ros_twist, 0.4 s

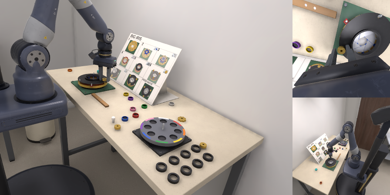R 402 38 60, 0 0 -100, -54 84 0, 31. Base. Camera -102 -898 468, 59 68 -43, 78 -61 9

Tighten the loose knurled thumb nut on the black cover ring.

twist: {linear: {x: 0.000, y: 0.000, z: 0.000}, angular: {x: 0.00, y: 0.00, z: 1.93}}
gripper: {position: 0.031}
cmd_vel: {linear: {x: 0.000, y: 0.000}, angular: {z: 0.000}}
